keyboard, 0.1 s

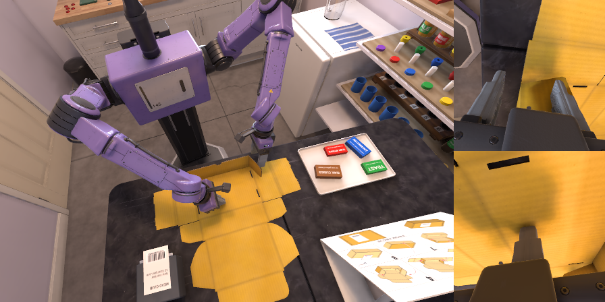R -76 741 233, 37 92 9, -26 1 96, 0. L 69 706 393, -8 97 -23, 25 -20 -95, 62. Base. Camera 760, -6 85 52, 100 7 0

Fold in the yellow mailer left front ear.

L> a12 r1 s5
